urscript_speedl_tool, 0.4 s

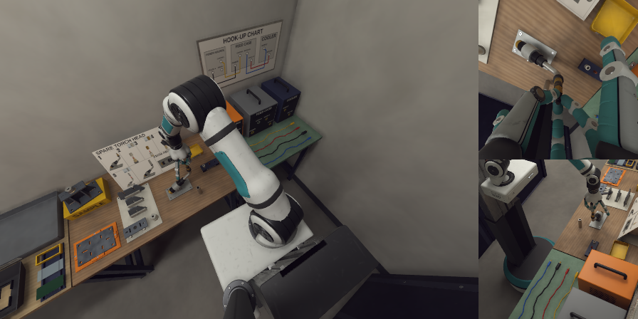R -304 766 496, 0 100 0, 99 0 15, 5, tips 0 -9 146, 98 -32 141, 6 9 146, -7 9 146, -98 -32 141. Base. Camera 1006, 0 83 56, 100 0 0

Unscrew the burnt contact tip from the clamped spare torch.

speedl(in_tool([0.000, -0.001, 0.000, 0.01, 0.00, -1.97]), a=5)
rq_move(255)
set_thumb([0.000, 0.000, 0.000])
set_index([-0.012, 0.003, 0.004])
set_middle([0.000, 0.000, 0.000])
set_ring([0.000, 0.000, 0.000])
set_little([0.012, 0.003, 0.004])
set_base([0.000, 0.000, 0.000])
